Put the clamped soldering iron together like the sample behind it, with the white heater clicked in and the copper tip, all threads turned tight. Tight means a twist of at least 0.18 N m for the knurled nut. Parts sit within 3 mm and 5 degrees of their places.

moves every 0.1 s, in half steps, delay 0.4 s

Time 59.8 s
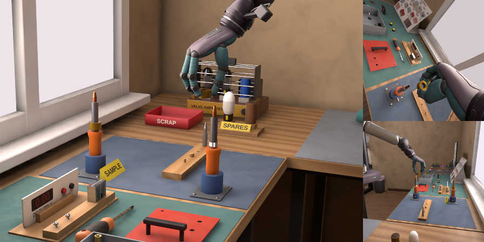C515 R519564562500600500403500475020t515530624i521565625m504565625r488559622l472562609e626476568

hold
R502506500
hold
hold
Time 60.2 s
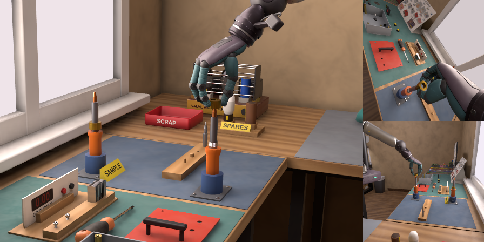C515 R523570557500600500403500474021t515529624i521565625m504565625r488559622l472562609e626475567

hold
hold
hold
hold
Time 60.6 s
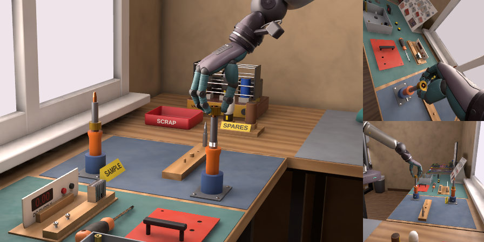C515 R523572557500600500403500474021t515529624i521565625m504565625r488559622l472562609e625476568

hold
R504500499502500500500
R504504499504500501500
R504510497506500501500
R504512497506500501500
R504514497
R504514497
R502514498t502510497m500495498
R502514500
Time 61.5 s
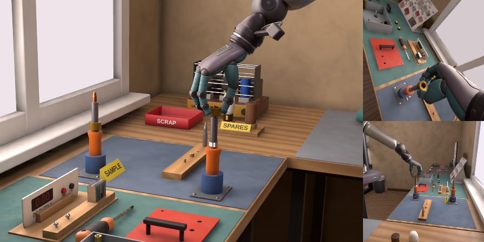C515 R523573557499600502403500474021t515529624i521565625m504566625r488559622l472562609e625476567

R502514500
R502514500
R502514500
R502514500
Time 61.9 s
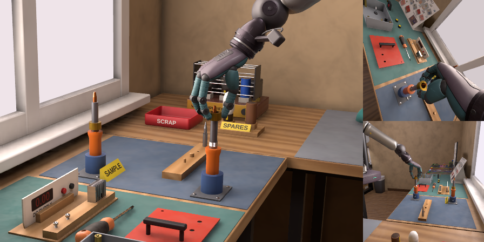C515 R523576557499600503403500474021t515529624i521565625m504565625r488559622l472562609e624475567

R502514500
R502514500
R502514500
R502514500
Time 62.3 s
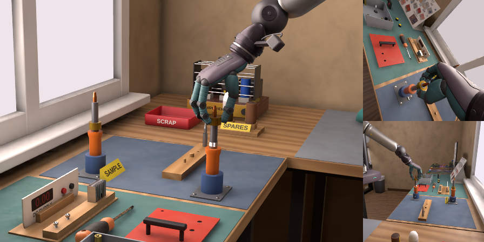C515 R523578557499600503403500474021t516529624i521565625m504565625r488559622l472562609e623476567

R504514497
R504514497
R504514497
R502514500
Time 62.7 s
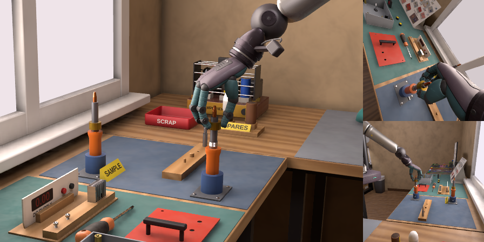C515 R523581557499600503403500474021t516529624i521565625m504565625r488559622l472562609e621477568

R502514500
R502514500
R502514500
R502514500t500510498i500494499
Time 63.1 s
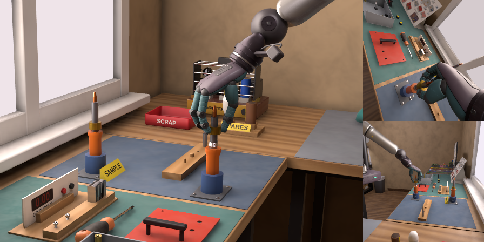C515 R523583557499600503403500474021t516529624i521565625m504565625r488559622l472562609e620478569

R502514500
R502514500
R502512500
R502510500
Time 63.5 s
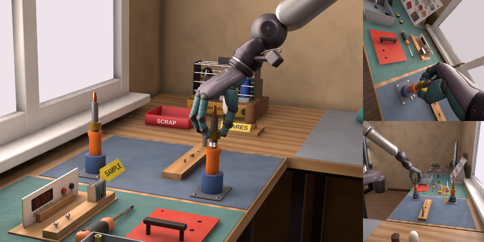C515 R523586557499600503403500474021t516529624i521565625m504565625r488559622l472562609e619479570

hold
Rt500511497
hold
Rt501513496i499493498m500495498
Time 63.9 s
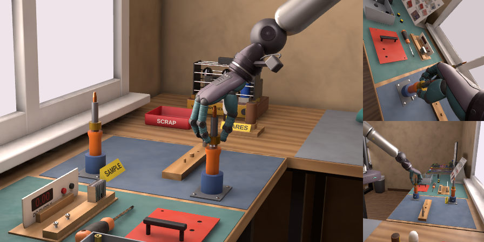C515 R523588557499600503403500474021t515529624i522565625m504565625r488559622l472562609e617480570

Rt501515496i499492498m500494498
Rt501511497i499494498m500496498
Rt500503500i500498500m500499500
Rt500498500i500501500m500501500r500501500l500501500
Rt500496500i501504500m500504500r500504500l500504500
Rt500494500i500506500m500506500r500507500l500507500
Rt500494500i500506500m500506500r500511500l500510500
Rt500497500i499503500m500503500r500509500l500509500
hold
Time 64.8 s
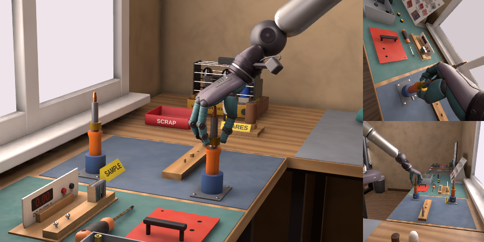C515 R523589557499600503403500474023t515528624i522566626m504566625r488560622l472562609e617480571

R506500503
R518502514496500501500
R526504527494500499500l501500500
R520504546
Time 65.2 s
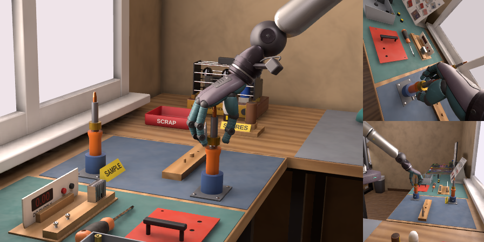C515 R523589557499600503403500474034t515522624i521571625m504572625r488571622l472573610e617480571

R501502554
R471502536i499492499
R448502501i499490499
R454498460i500496499
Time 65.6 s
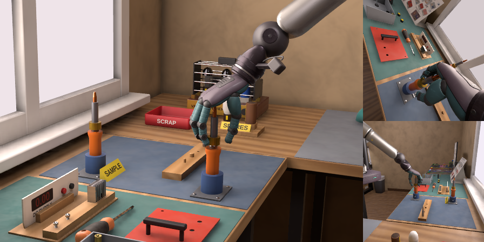C515 R525589559499600501404500474037t515522624i522576626m504572625r488572622l472574610e619481573

R479498432i500501500
R503498421
R523498420
R553498430t508506500
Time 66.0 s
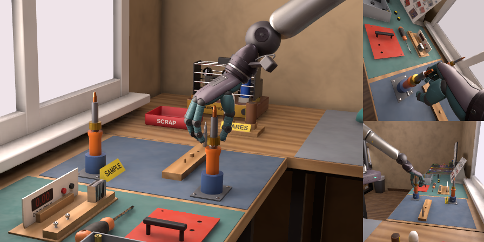C515 R521590564500600500403500474033t515522624i521570625m504572625r488572622l473574610e619485577

R571498460t507509500
R561500506t502503500
R532500540t499500500
R502500562
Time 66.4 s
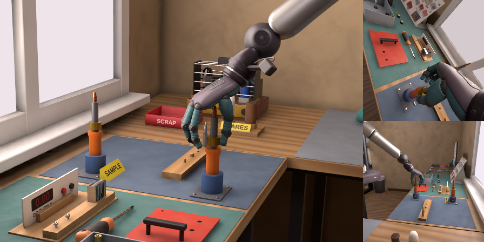C515 R521590552500600501403500474038t513518624i521571625m504572625r488572622l473574610e614482571

R490500576r499493499
R489500582m500498500r499490499
R485500579m499492499r500493499
R462502548i499494500m500490499r500499500
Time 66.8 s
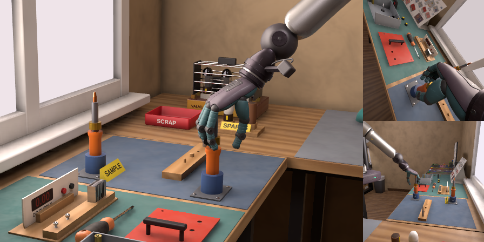C515 R528590551499600501404500473033t516523624i521571625m504572625r488579623l473574610e619479569

R446502505i499489499m500497500r500502500
R454500460m501500500
R479498434i500499500m500502500
R504496423i500501500
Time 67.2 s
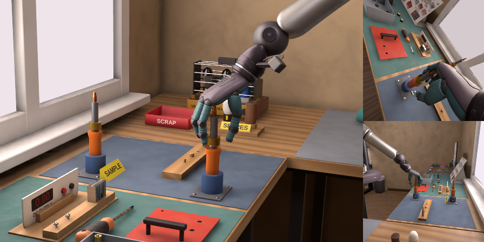C515 R525589563500600501404500473037t515522624i522578626m504572625r487569621l473574610e622484576

R523498420
R553498432t507506500i500501500
R571498460t507509500
R559500506t502503500
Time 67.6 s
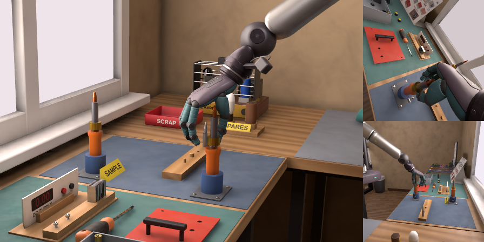C515 R519590559500600501403500474036t511520624i521570625m504571625r487572622l473574610e615484574

R530500540t499500500
R502500562t499499500
R490500578t499499500r500493499
R489500582r500490499
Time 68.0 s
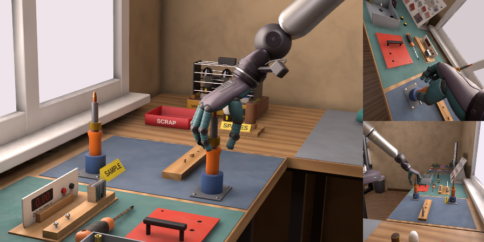C515 R527590549500600501403500474033t516523624i521571625m504571625r487572622l473574610e616479568

R485502579m499492499
R462502548m500490498r500499500
R446502507i498489499m500497500r500502500
R454498460m501500500
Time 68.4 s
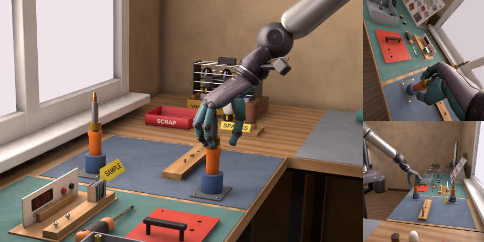C515 R527589557499600501404500473038t515523624i522573626m504580627r487573622l473574610e621481573

R479498434i500499500m500502500
R503498421i500501500
R523498420
R553498432t507505500
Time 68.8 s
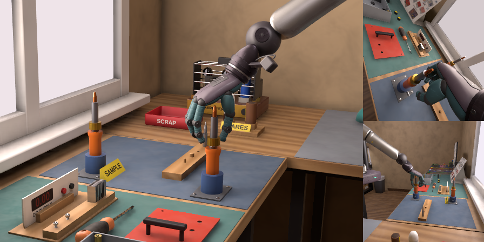C515 R521590564500600500403500474032t515523624i521571625m504570625r488571621l473574610e619486577

R571498460t506508499
R559500506t502502500
R530500540t500501500
R500500563t499499500
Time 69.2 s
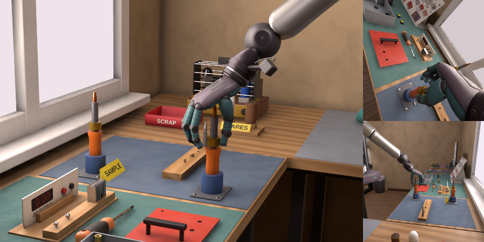C515 R521590552500600501404500474037t513519625i521571625m504571625r488572621l473574610e614482571

R490500578r499493499
R489500584m500498500r499490499
R487500579m499492499r500493499
R464502547m500490498r500499500
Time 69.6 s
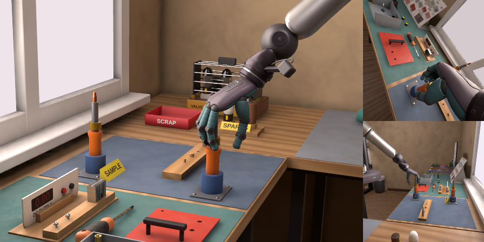C515 R528590551499600501404500473033t516523624i521571625m504572625r488579622l473574610e619479569

R446502505i499489499m500497499r500502500
R452500460m500501500
R477498435i500499500
R504496423i500501500
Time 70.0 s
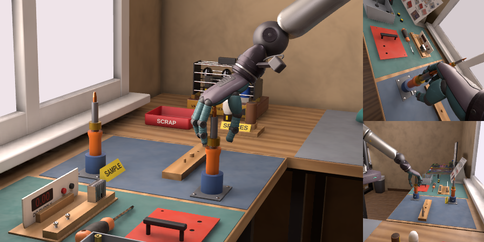C515 R525590563500600501404500473038t515522624i521578626m504572625r487569621l473574610e622484576

R523498420
R553498432t507506500
R571498460t505509500
R561498506t501503500
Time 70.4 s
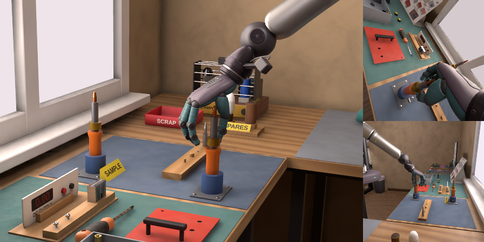C515 R519590559500600501403500474036t511519624i521570625m504571625r487572621l473574610e615484575

R530500540t499500500
R502500562t499499500
R489500578r500493499
R489500584m500498500r500490499e521542552
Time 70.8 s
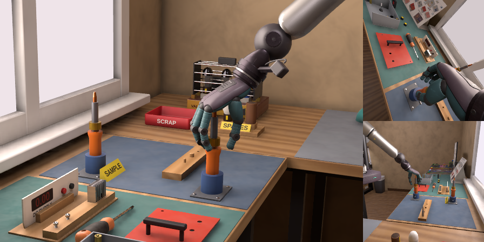C515 R527590549500600501403500474033t516523624i521571625m504572625r487572621l473574610e616479568

R489502580m499492499r500493499e516540546
R479502551m500490498r500499500e496528527
R472502516i498489499m500497499r500501500e475514507
R473498494i500493499m500500499e473504496
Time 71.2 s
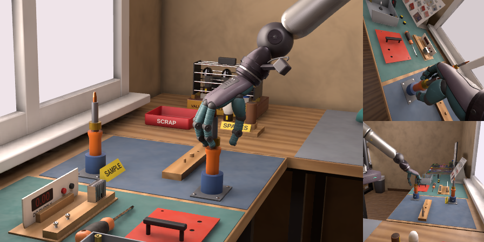C515 R527589557499600501404500473038t515523624i521573626m505580627r487573621l473574610e621481573

Ri500499500m500502500r500501500e481500495
hold
Ri500502500
hold
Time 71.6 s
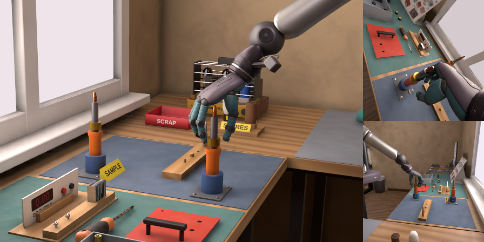C515 R523590564500600500403500474032t515523624i521571625m504570625r488571621l473574610e621486578

hold
R492500497
R477498495498500500500
R475498477
R486498454
R505498431
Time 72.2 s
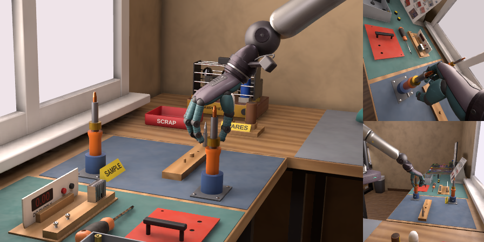C515 R522590564500600501403500474033t515523624i521571625m504571625r488571621l473574610e619486578

R515498419
R540498424t507503500
R567498440t510509500
R570498482
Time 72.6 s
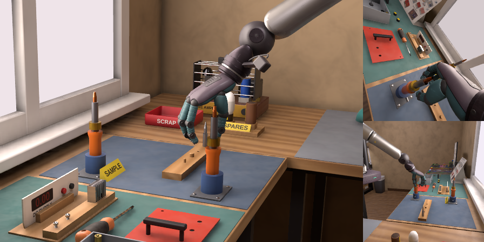C515 R518590561500600500403500474034t515523624i521571625m504571625r488571621l473574610e616486576

R546498524t500502500
R513498553t499500500
R494500572
R489502580t499499500r499493499
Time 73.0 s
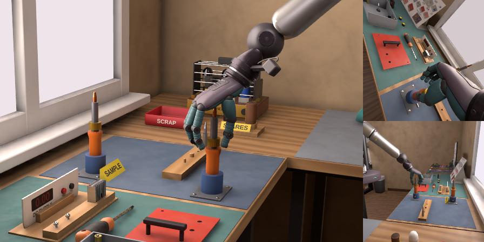C515 R523590550500600500404500474035t515521624i521571625m504571625r488571621l473574610e615480570

R489502584m499496500r500493499
R474502562m499491499r500498500
R451500527i499491499r500500501
R447500481i499491499m500499500r500501500
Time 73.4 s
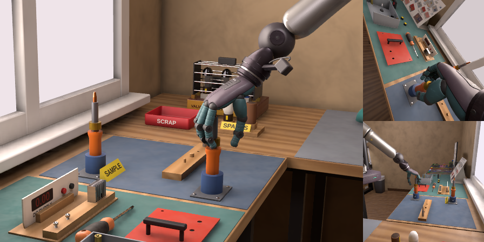C515 R527589554500600500404500473035t516523624i521571625m505575626r488577622l473574610e621482573

R464498444i500498500r500501500
R492498426i500501500
R513498417m500501500
R538498424
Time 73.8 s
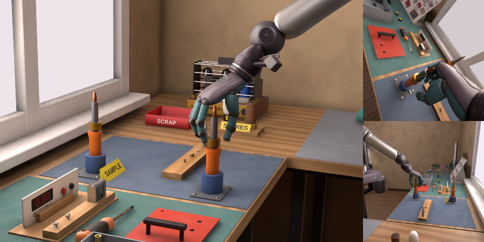C515 R523590565500600499403500474034t515522624i521572625m504570625r487571621l473574610e621487579

R567498440t509509500
R569498485
R546498524t501502500
R513498553t499500500
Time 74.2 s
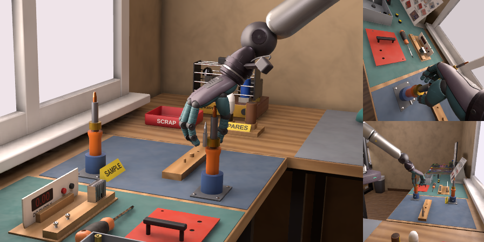C515 R520590556500600500403500474041t508515624i521571625m504571625r487572621l473574610e615484573

R493500570
R489500580r500492499
R490500586r500492499
R485500565m500491498r500498500
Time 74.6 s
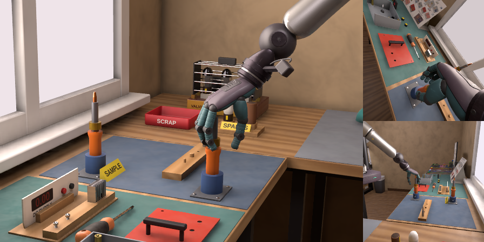C515 R528589550500600500404500474033t516523624i521571625m504571625r488575622l473574610e619479570

R472500534i498491500
R470500502i499490500m500499500r500502500
Ri500497500
Ri500500499r500501500
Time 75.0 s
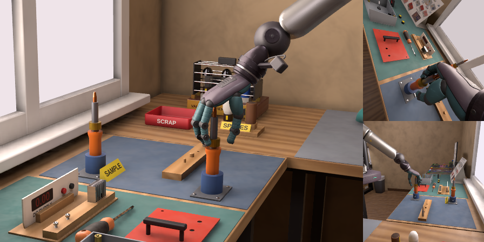C515 R526589560500600499404500473039t515523624i523579626m504575626r488571621l473574610e622484577

Ri500502500
hold
hold
hold
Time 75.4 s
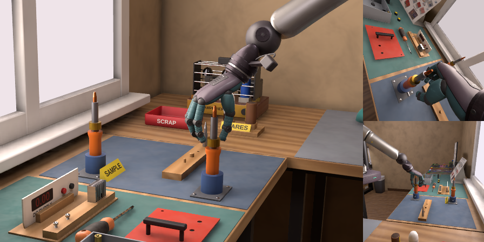C515 R522590564500600500403500474032t515523624i521569626m504571625r488572621l473574610e620487578

Rt500495501i500506501m500496497r500498499
Rt500484502i498518502m501482485r501486493l500494499
Rt500473500i496528499m502474467r501473476l504476488
Rt500471498i495527497m502478459r502472457l507464467
Rt500479496i496517496m501490466r499483457l505472457
Ri498508498m501499482r501495470l502489466
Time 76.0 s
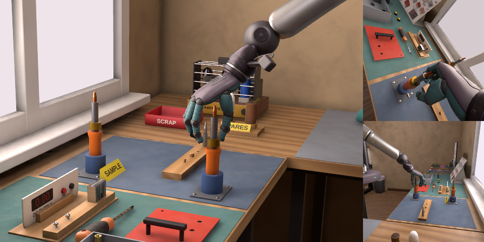C515 R521590563500600500403500474034t515522625i521572626m504570625r488572621l473574610e619487578

Rt500497499m500500493l500499483
Rm500500497l500501493
Rr500500498l500501497
Rr500500498l500501497
